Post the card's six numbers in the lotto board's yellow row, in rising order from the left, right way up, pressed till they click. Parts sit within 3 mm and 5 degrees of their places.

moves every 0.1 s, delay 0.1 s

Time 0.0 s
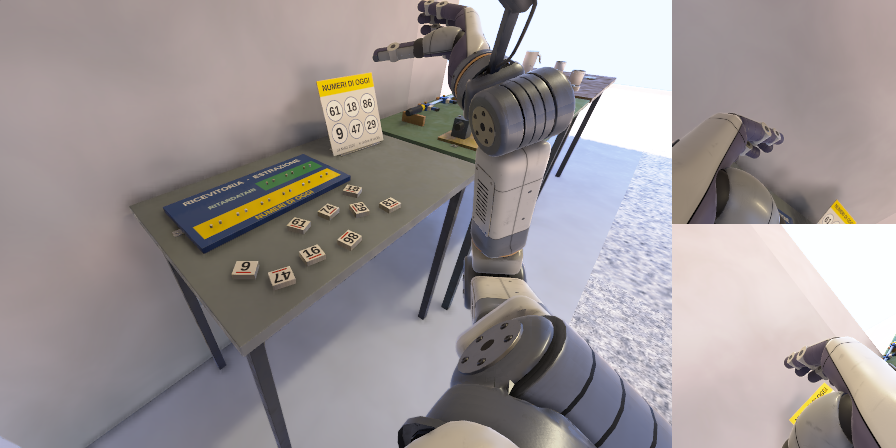C537 R526510379425500566560460569096t515488623i521606624m504606625r487607622l472604602e570600341 L409535307554489584584504447096t515512623i521394624m504394625r487393622l472396602e396612210 E455537

hold
R500499500 L500499500
R500495500e500495500 L500495500e500495500
R500490500e500490500 L500490500e500490500
R500485500e500485499 L500484500e500484499
R500480500e500481500 L500481500e500480500
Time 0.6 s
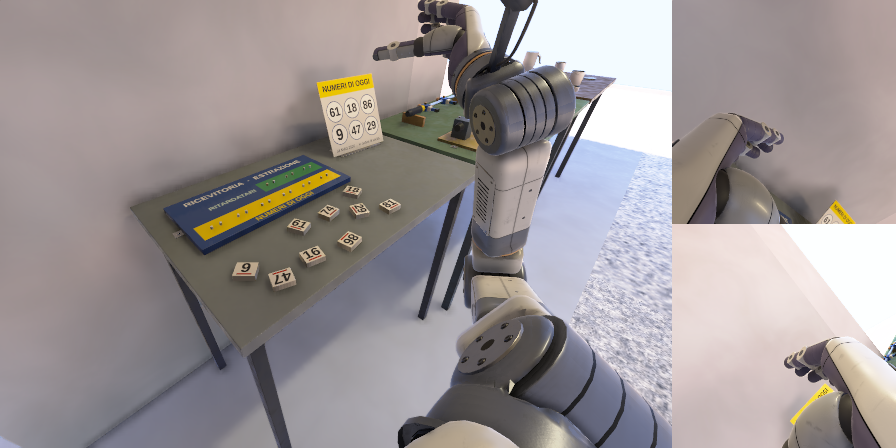C537 R526510379425500566560460569096t515488623i521606624m504606625r487607622l472604602e570600341 L409534307554489584584504447096t515512623i521394624m504394625r487393622l472396602e396612210 E455537

R500475500e501475501 L500476500e499476501
R500472500e502471503 L500472500e498474503
R500473500e502472502 L500472500e498474503
R500476500e500476501 L500476500e499476501
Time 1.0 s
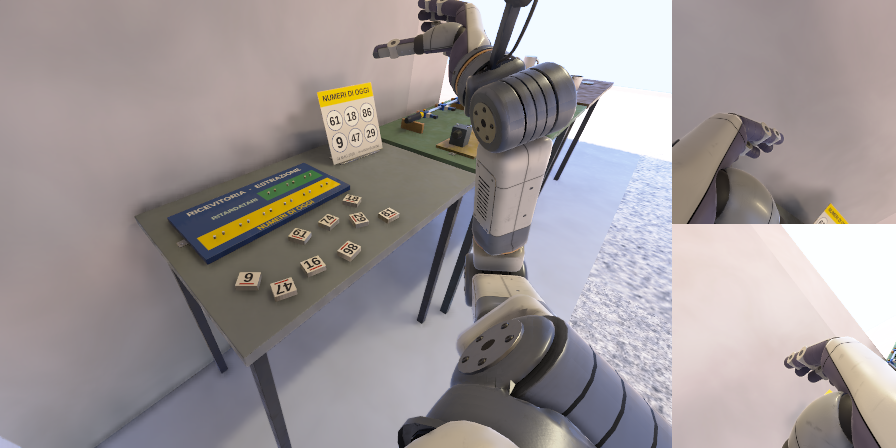C537 R526509379425500566560460569096t515488623i521606624m504606625r487607622l472604602e571599341 L409533307554489584584504447096t515512623i521394624m504394625r487393622l472396602e395611211 E455537

R500478500e499478500 L500479500e500478499
R500478500e500478500 L500478500e500478500
R500479500e500479499 L500479500e501479500
R500479500e500479500 L500478500e501479500
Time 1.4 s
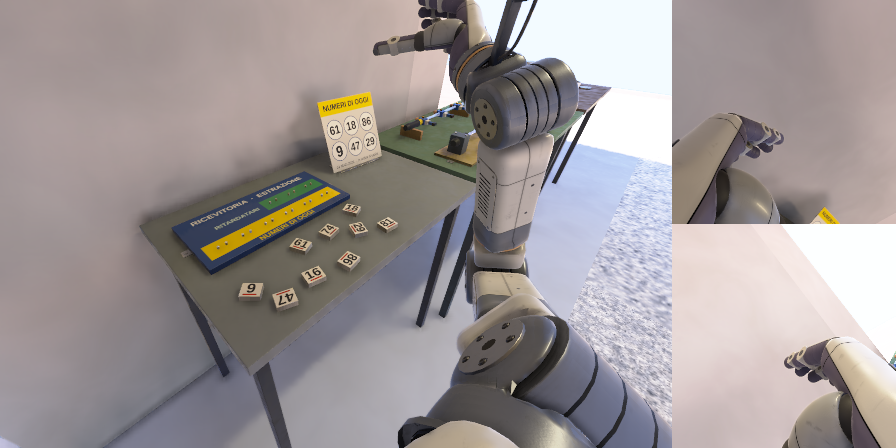C537 R526508379425500566560460569096t515488623i521606624m504606625r487607622l472604602e571597342 L409533307554489584584504447096t515512623i521394624m504394625r487393622l472396602e395609211 E455537

R500479500e499480499 L500479500e501479499
R500477500e499478500 L500477500e500477499
R500477500e500477500 L500478500e500477499
R500476500e501476501 L500476499e499477500
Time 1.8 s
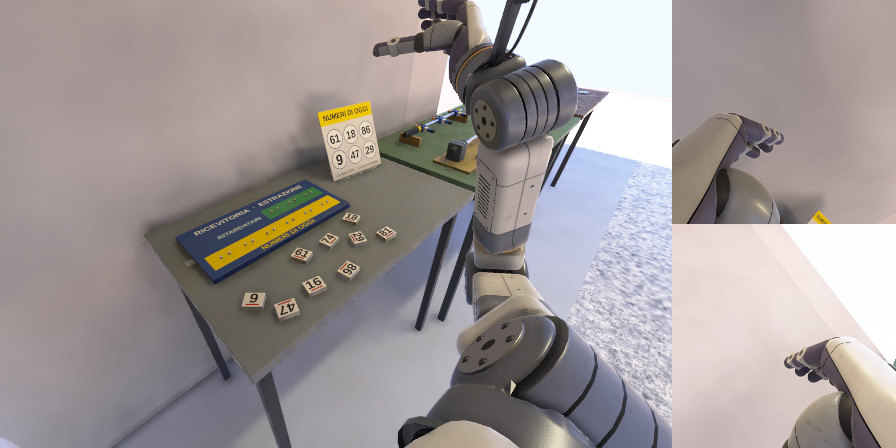C537 R526509379425500566560460569096t515488623i521606624m504606625r487607622l472604602e571599341 L409533307554489584584504447096t515512623i521394624m504394625r487393622l472396602e395611211 E455537

R500478500e500478500 L500478500e500478500
R500479500e500479500 L500479500e500479500
R500480500e499480499 L500480500e501479500
R500478500e500478500 L500477500e500478500
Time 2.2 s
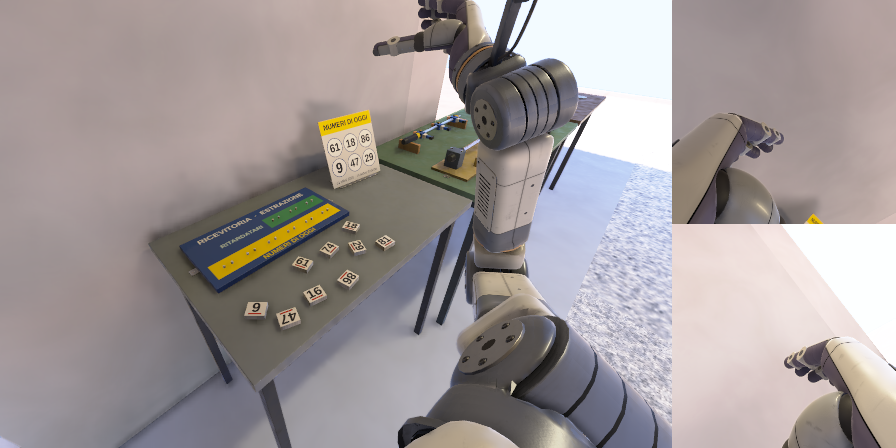C537 R526508379425500566560460569096t515488623i521606624m504606625r487607622l472604602e571597342 L409533307554489584584504447096t515512623i521394624m504394625r487393622l472396602e395610211 E455537

R500478500e500479500 L500478500e500478500
R500477500e500477500 L500477500e500477500
R500478500e500478500 L500478500e500478500
R500478500e500478500 L500478500e500478500
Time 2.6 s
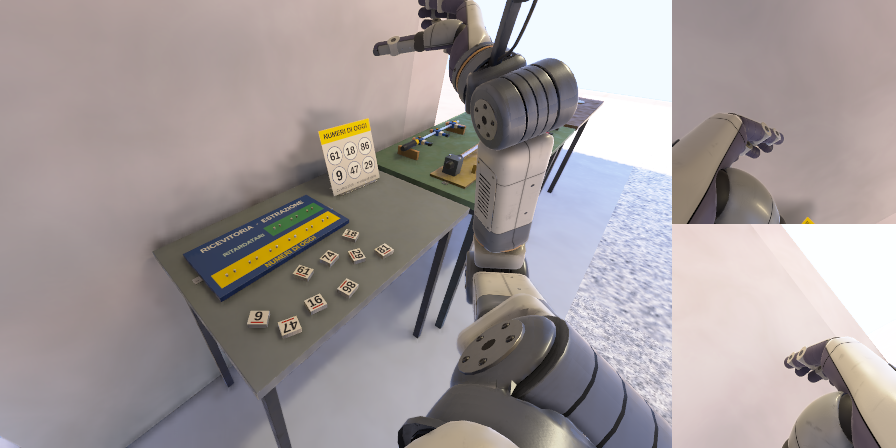C537 R526508379425500566560460569096t515488623i521606624m504606625r487607622l472604602e571598342 L409533307554489584584504447096t515512623i521394624m504394625r487393622l472396602e395611211 E455537

R500479500e500479500 L500479500e500479500
R500480500e499481499 L500480500e501480499
R500483500e498485497 L500484500e503482497
R500488500e497489497 L500488500e503486496
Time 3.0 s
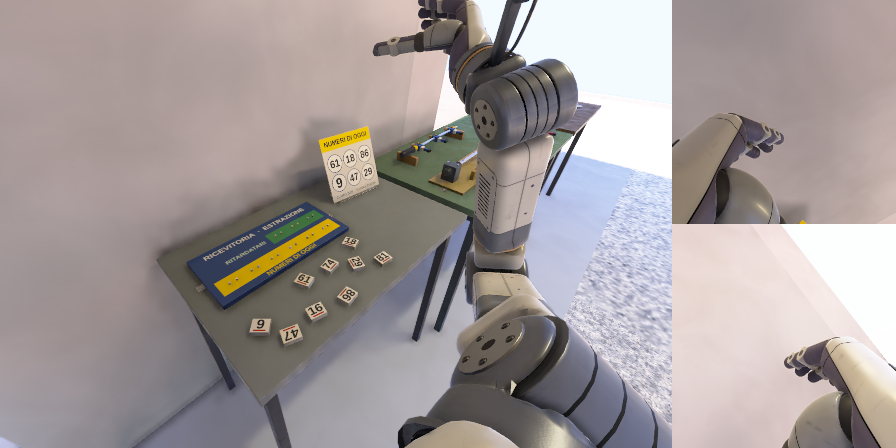C537 R526508379425500566560460569096t515488623i521606624m504606625r487607622l472604602e571598341 L409533307554489584584504447096t515512623i521394624m504394625r487393622l472396602e395611211 E455537

R500494500e498494498 L500494500e501492498
hold
R500499500
hold
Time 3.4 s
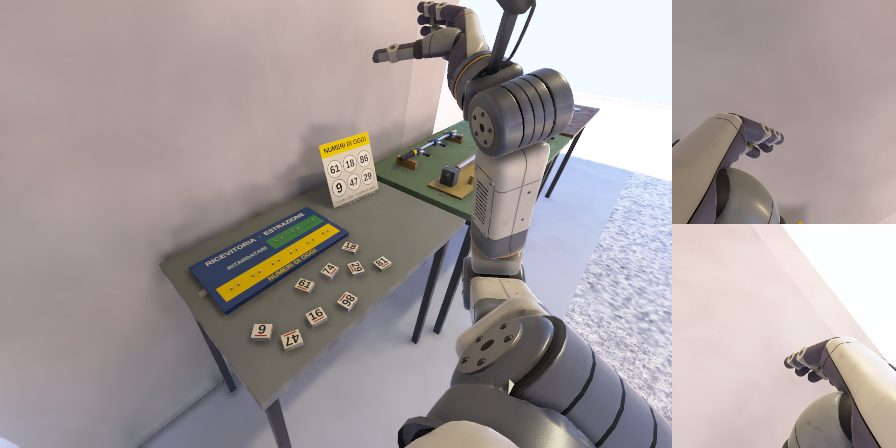C537 R526510379425500566560460569096t515488623i521606624m504606625r487607622l472604602e570601341 L409535307554489584584504447096t515512623i521394624m504394625r487393622l472396602e396612210 E455537

L500499500
hold
hold
B500494500
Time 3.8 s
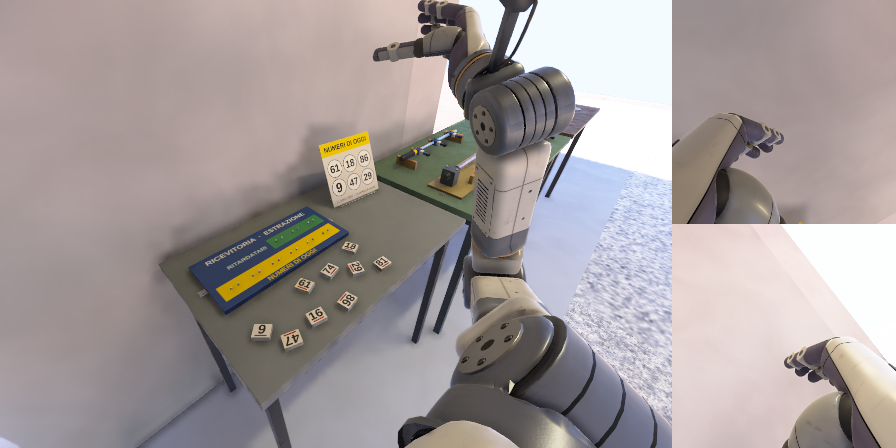C537 R526510379425500566560460569096t515488623i521606624m504606625r487607622l472604602e570600341 L409535307554489584584504447096t515512623i521394624m504394625r487393622l472396602e396612210 E455537

B500483500
B500470500
B500458500
B500448500
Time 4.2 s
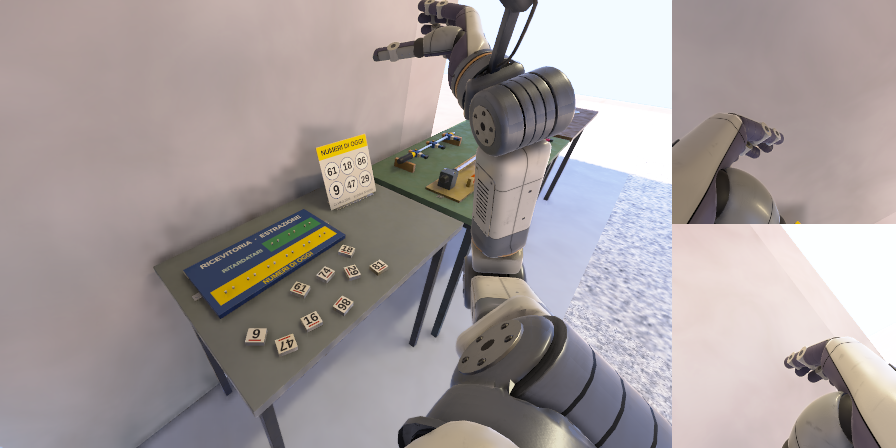C537 R526509379425500566560459569096t515488623i521606624m504606625r487607622l472604602e570600341 L409535307554489584584504447096t515512623i521394624m504394625r487393622l472396602e396612210 E455537

B500441500
B500435500
B500432501
B500431501
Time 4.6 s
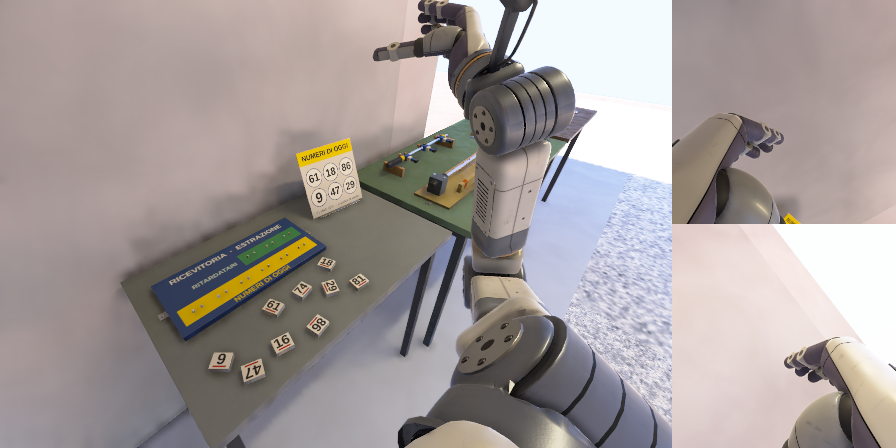C537 R526510379425500566560460569096t515488623i521606624m504606625r487607622l472604602e567600338 L409535307554489584584504447096t515512623i521394624m504394625r487393622l472396602e393612207 E455537

B500433500
B500438500
B500444500
B500453500
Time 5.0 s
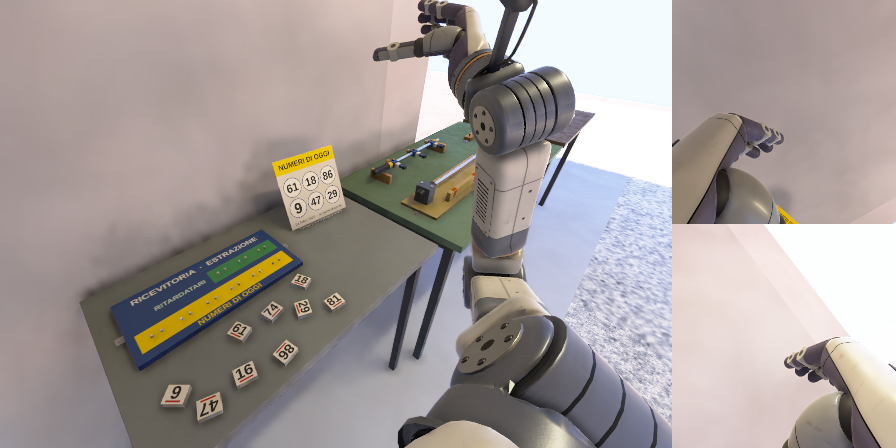C537 R526510379425500566560460569096t515488623i521606624m504606625r487607622l472604602e567600338 L409534306554489584584504447096t515512623i521394624m504394625r487393622l472396602e393612207 E455537

B500463500
B500475500
B500488501
B500497506
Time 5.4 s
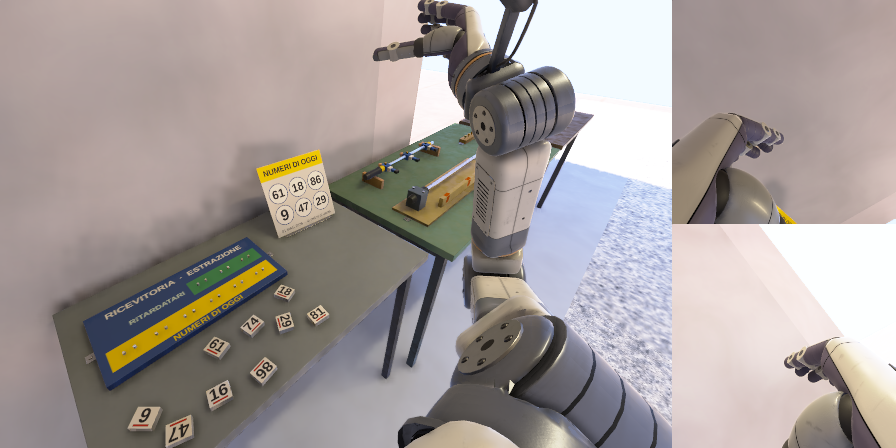C537 R526510379425500566560460569096t515488623i521606624m504606625r487607622l472604602e569600339 L409534306554489584584504447096t515512623i521394624m504394625r487393622l472396602e394612209 E455537

B500501518
B500501535
B500500551
B500499563
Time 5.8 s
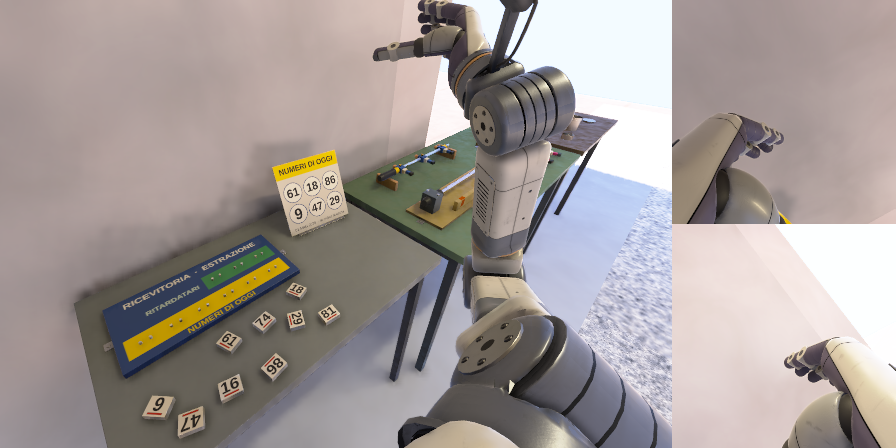C537 R526510379425500566560460569096t515488623i521606624m504606625r487607622l472604602e572600340 L409535307553489584584504447096t515512623i521394624m504394625r487393622l472396602e395612213 E455537

B500499569
B500499573
B500500570
B500500563
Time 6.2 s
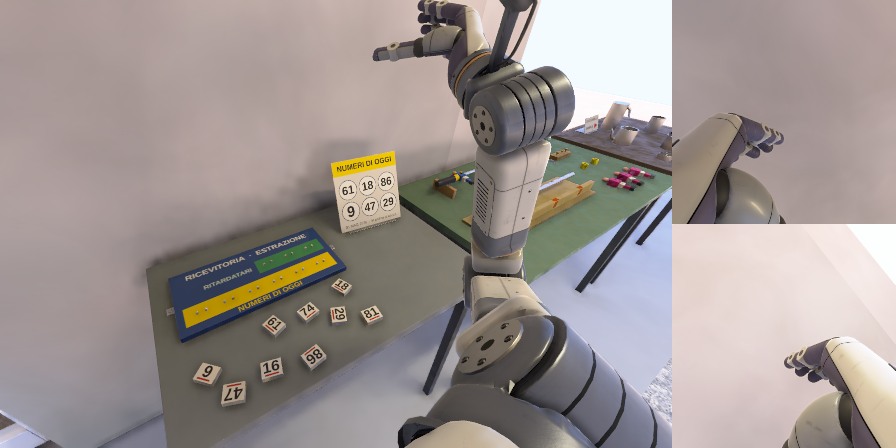C537 R526510379425500566560460569096t515488623i521606624m504606625r487607622l472604602e573600339 L409535306554489584584504447096t515512623i521394624m504394625r487393622l472396602e395612213 E455537

B500500553
B500500539
B500500521
hold
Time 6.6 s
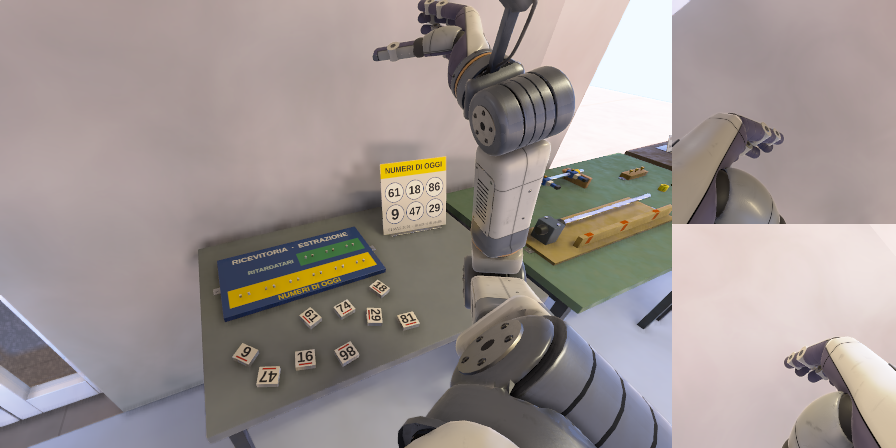C537 R526510379425500566560459569096t515488623i521606624m504606625r487607622l472604602e572600340 L409535307554489584584504447096t515512623i521394624m504394625r487393622l472396602e396612211 E455537

hold
hold
hold
hold
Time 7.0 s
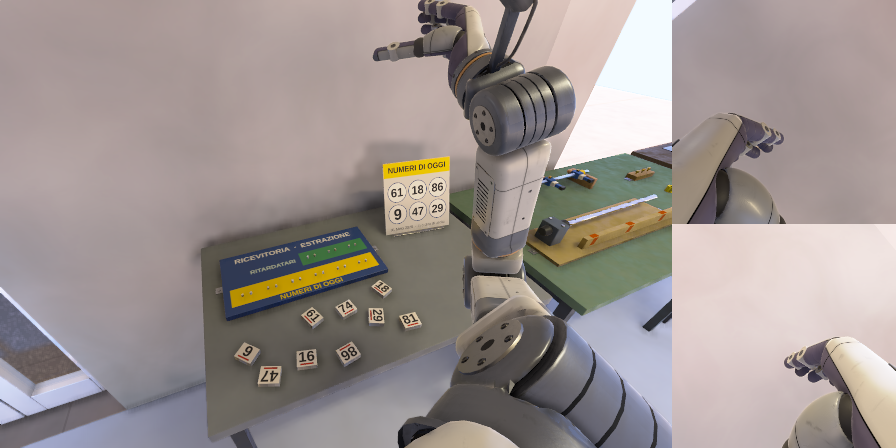C537 R526510379425500566560460569096t515488623i521606624m504606625r487607622l472604602e570600341 L409535307554489584584504447096t515512623i521394624m504394625r487393622l472396602e395612210 E455537

E501502
E507515
E516534
E522546
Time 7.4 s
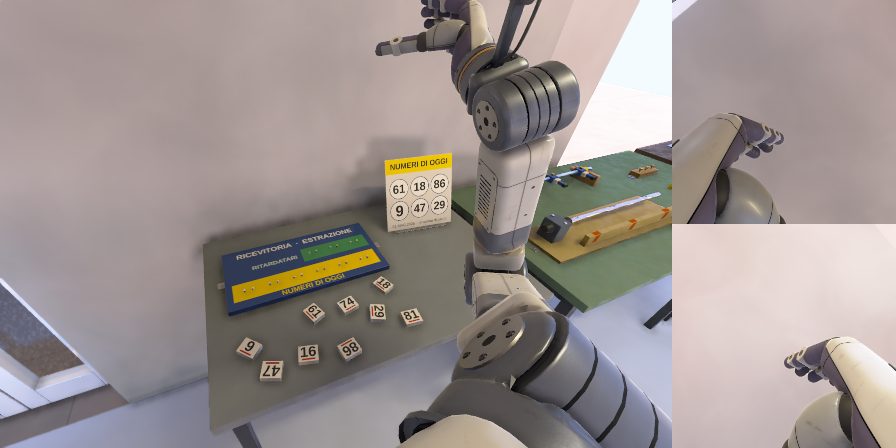C539 R528509379426500567561460568096t515488623i521606624m504606625r487607622l472604602e571600340 L410534308555489583584504445096t515512623i521394624m504394625r487393622l472396602e395611212 E456539

E520541
hold
hold
hold
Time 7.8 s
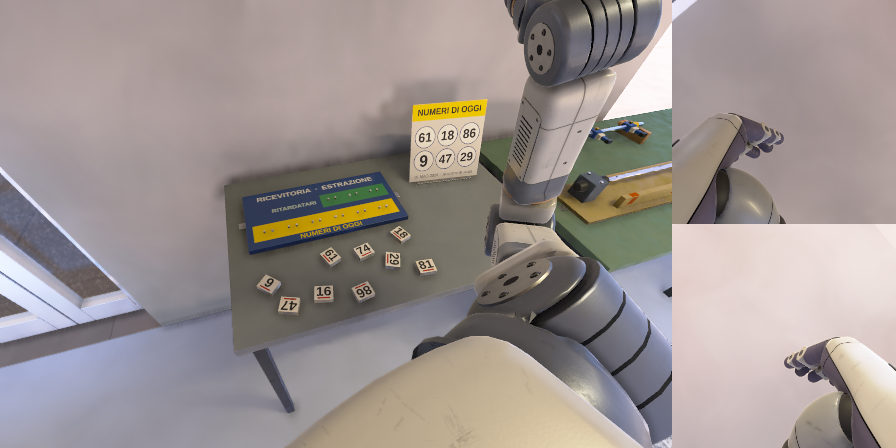C548 R539506378431500572566460563096t515488623i521606624m504606625r487607622l472604602e579597336 L416531316561489579579504439096t515512623i521394624m504394625r487393622l472396602e394609221 E460548

hold
hold
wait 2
B500500507
B500500522
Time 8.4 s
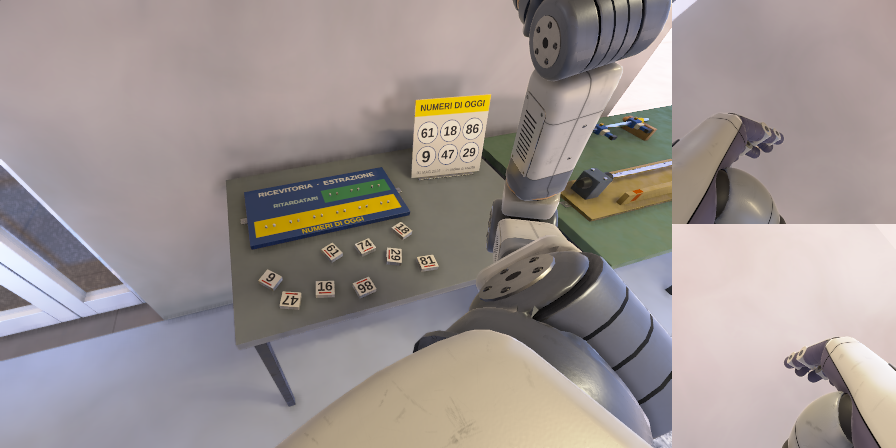C548 R539506378431500573566460563096t515488623i521606624m504606625r487607622l472604602e580597336 L416531317561489578579504439096t515512623i521394624m504394625r487393622l472396602e394608222 E460548

B500500541
B500500553
B500500553
B500500544
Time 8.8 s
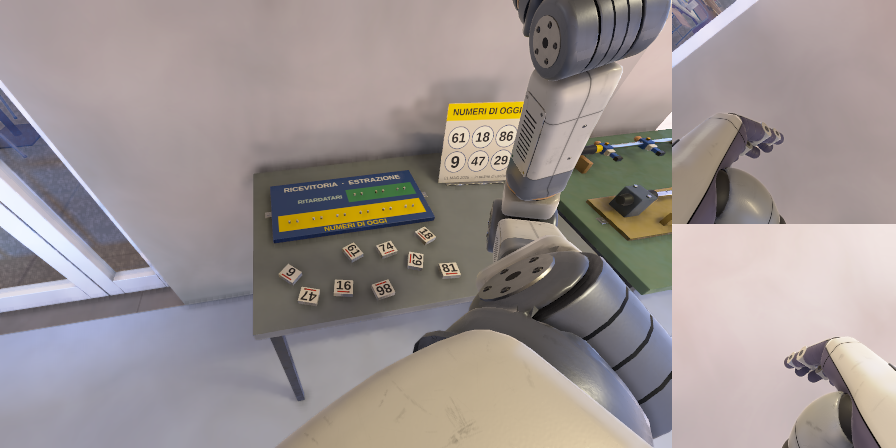C548 R539506378431500573566460563096t515488623i521606624m504606625r487607622l472604602e579597335 L416531317561489578579504439096t515512623i521394624m504394625r487393622l472396602e394608221 E460548

B500500525
hold
hold
hold
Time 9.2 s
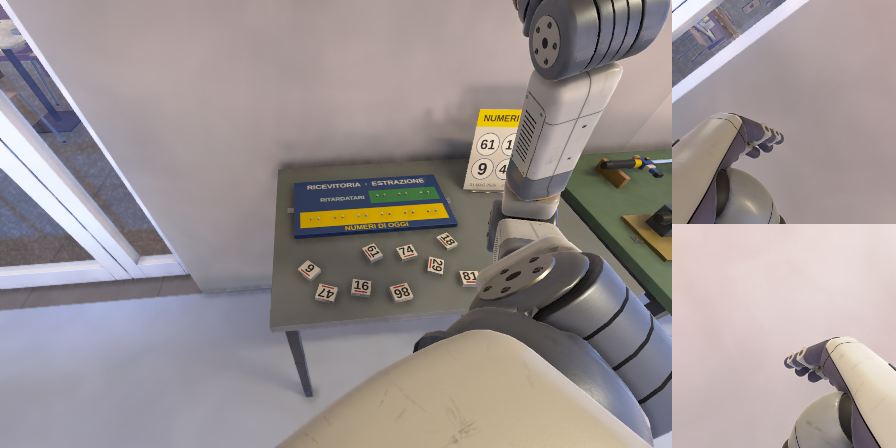C548 R539506378431500573566460563096t515488623i521606624m504606625r487607622l472604602e580597336 L416531317561489578579504439096t515512623i521394624m504394625r487393622l472396602e394608222 E460548

hold
hold
hold
hold
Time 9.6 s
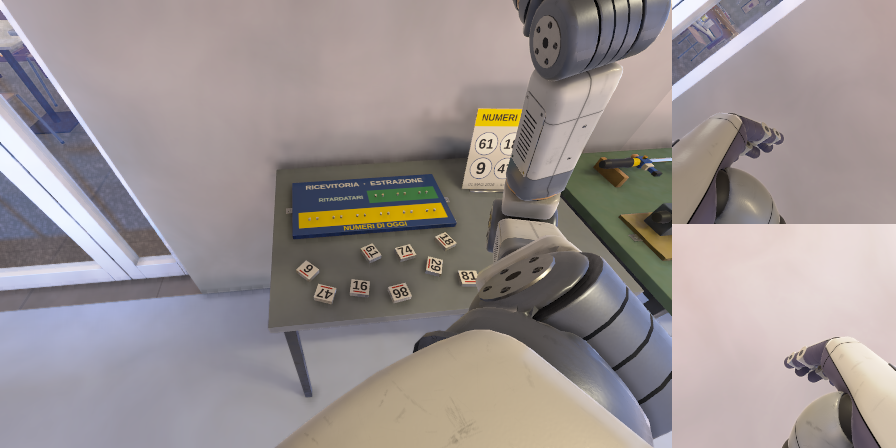C548 R539506378431500573566460563096t515488623i521606624m504606625r487607622l472604602e580597336 L416531317561489578579504439096t515512623i521394624m504394625r487393622l472396602e394608222 E460548

hold
hold
Rm500498500
Ri498500500m500481499r500489501l500498501
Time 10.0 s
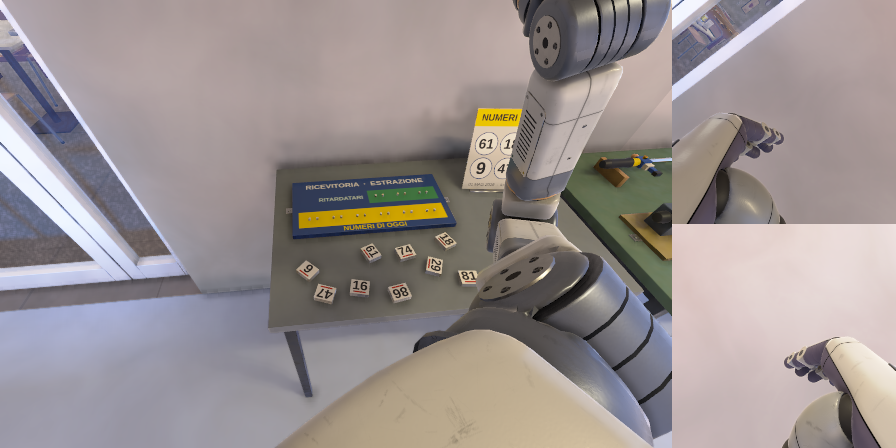C548 R539506378431500573566460563096t515488623i521606624m504606625r487607622l472604602e580597336 L416531317561489578579504439096t515512623i521394624m504394625r487393622l472396602e394608222 E460548

Ri496500500m500456485r500458494l502476507
Ri495500500m502444462r502436467l506446496
Rm502458456r503448447l507438468
Ri498500500m502481468r502475456l504461454
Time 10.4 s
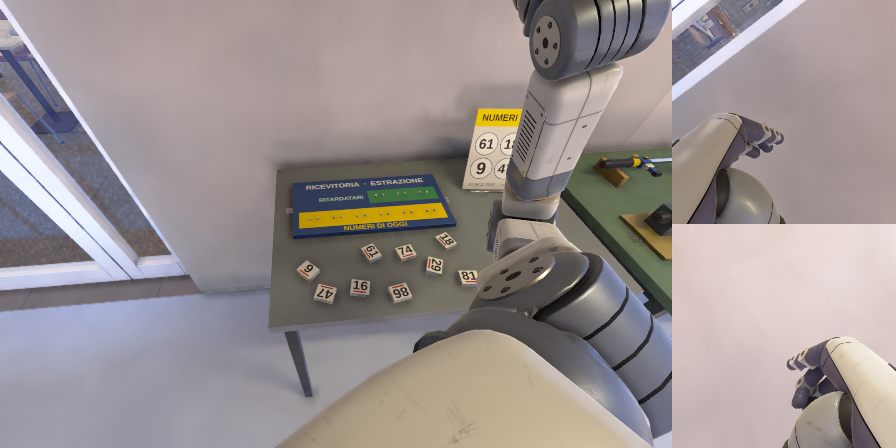C548 R539506378431500573566460563081t515488623i517606624m504562610r488564614l474578609e580597336 L416531317561489578579504439096t515512623i521394624m504394625r487393622l472396602e394608222 E460548

Rl502488462
Rm500499494
Rm500500495r500501495l501501494
R499502501
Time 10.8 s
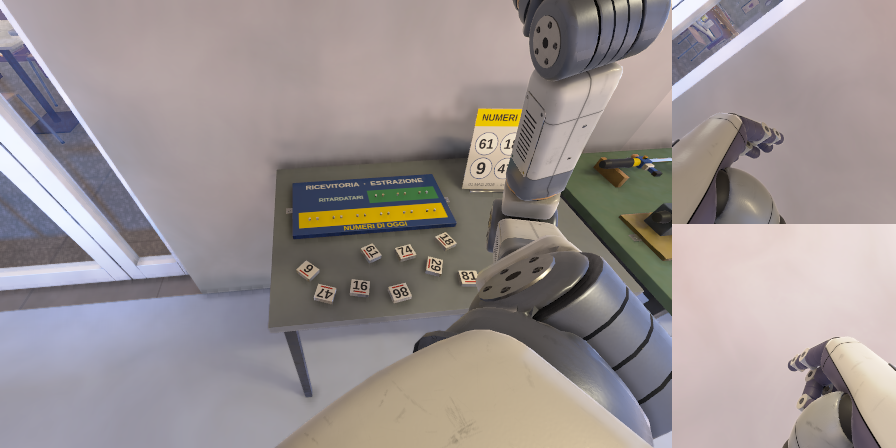C548 R539506378431500573566460563072t515488623i516605624m506543577r490539570l479539561e580597336 L416531317561489578579504439096t515512623i521394624m504394625r487393622l472396602e394608222 E460548

R495509506497500498500l500500499
R488523514493501496500
R480539523489502493500e494514494
R472558529486503490500e491521489
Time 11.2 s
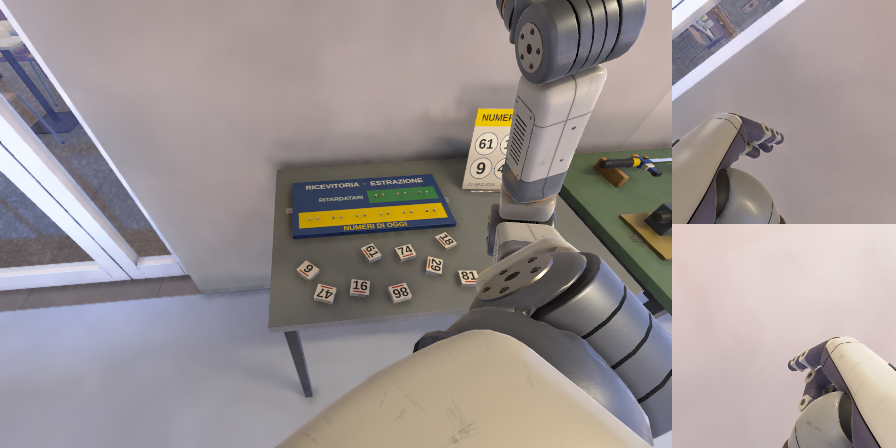C548 R536512381432507573566461565072t515488623i516605624m506543574r490540566l479539560e580598335 L416531317561489578579504439096t515512623i521394624m504394625r487393622l472396602e394608222 E460548

R465575530482503486500e490526485
R461590526480502483500e491528480
R458603518478502481500e490531476
R458619508475502484500e488536468
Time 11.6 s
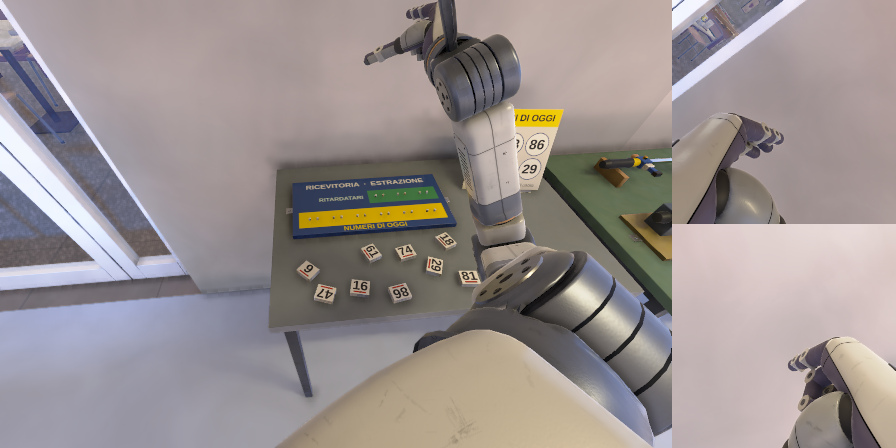C548 R522545392439538570560465572072t515488623i516606624m506543574r490540566l479539560e576608329 L416531317561489578579504439096t515512623i521394624m504394625r487393622l472396602e394608222 E460548

R460632496472504488500e484539460
R462637481471505491500e483540453
R464631465473506492500e483535449
R468617452477505492500e484529449
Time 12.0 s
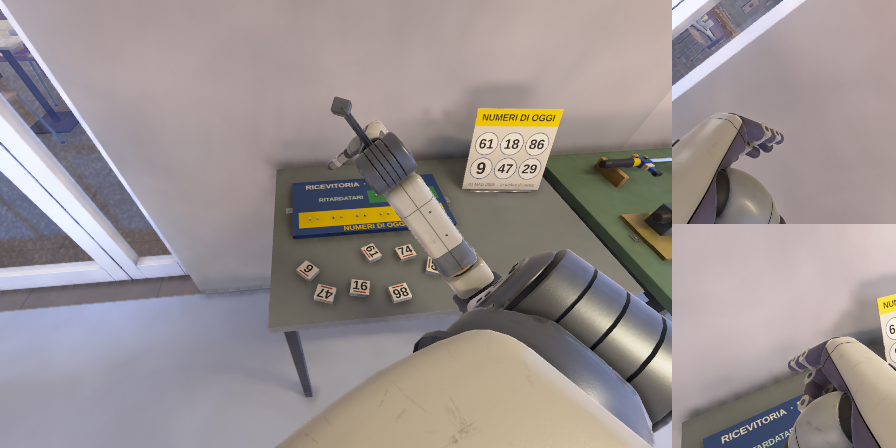C548 R507599388451570552560484578072t515488623i516606624m506543574r490540566l479539560e570623313 L416531317561489578579504439096t515512623i521394624m504394625r487393622l472396602e394608222 E460548

R473601443480504491500e486524450
R478581442484502492500
R482561448487501494500
R486544458490501495500
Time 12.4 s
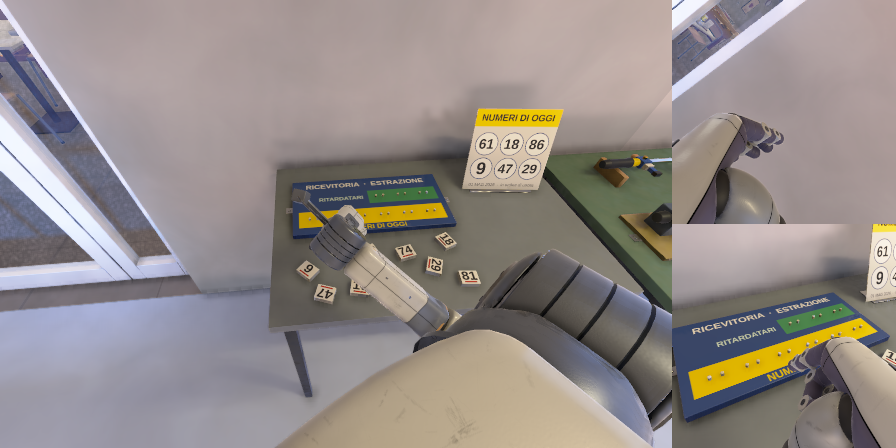C548 R497639365462586534563497578072t515488623i516606624m506543574r490540566l479539560e565633293 L416531317561489578579504439096t515512623i521394624m504394625r487393622l472396602e394608222 E460548

R492526472494500497500
R496513486
hold
hold
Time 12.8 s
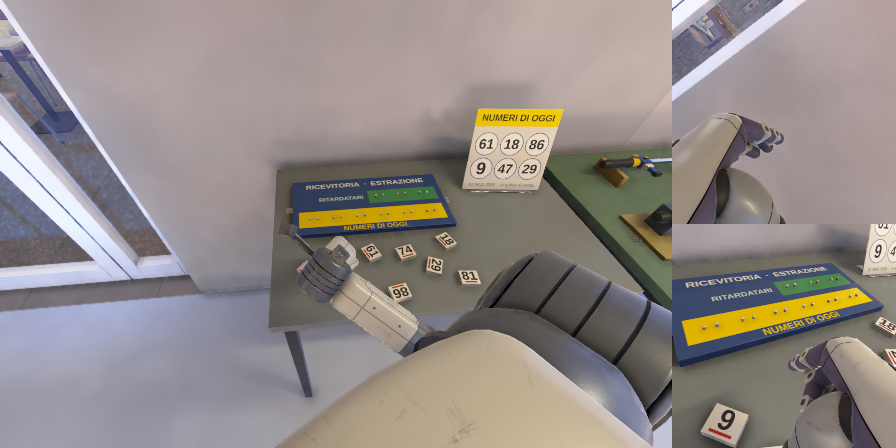C548 R494649355466590528563500577072t515488623i516606624m506543574r490540566l479539560e563636284 L416531317561489578579504439096t515512623i521394624m504394625r487393622l472396602e394608222 E460548

hold
hold
R498502502500500499500t500506502i500494502
R496506504t500512501i500489501
R493510507i500488501
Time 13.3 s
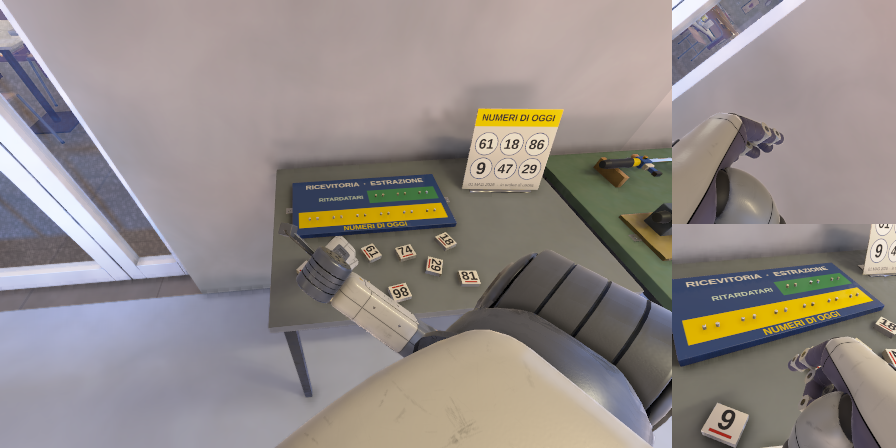C548 R494649355466590528563500578070t515489623i516604624m506543574r490540566l479539560e562636284 L416531317561489578579504439096t515512623i521394624m504394625r487393622l472396602e394608222 E460548

R492512508t500511500i500489500
R491513509t500511500i500489500
R491514508t500504500i500495500
R491513508t500516500i500484500m500500498r500501498l500500498
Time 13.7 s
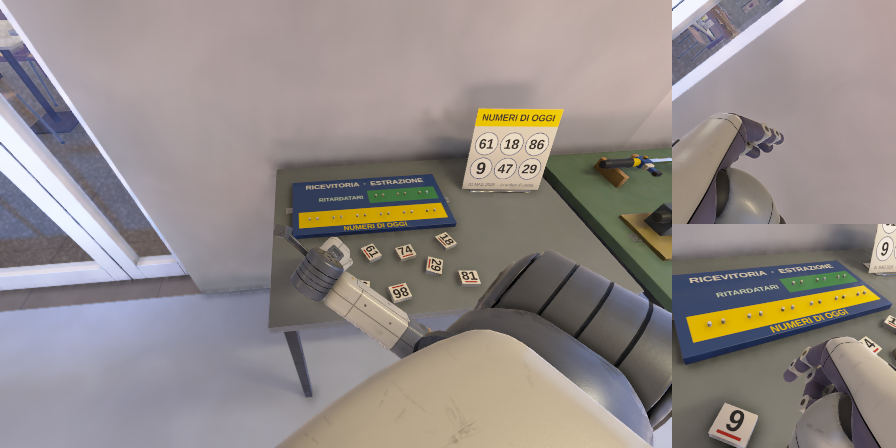C548 R491653358466590528563500578048t515503624i516589626m506543574r490540566l479539560e560636285 L416531317561489578579504439096t515512623i521394624m504394625r487393622l472396602e394608222 E460548

R491513508t500504500i500497500m501500500r500500499l501500500e494500506
R492513509t500511499i500489499m500500499r500500499l500500499e494500507
R492514509t500497500i500505500m500500501r500500501l500500501e494500506
R492514508
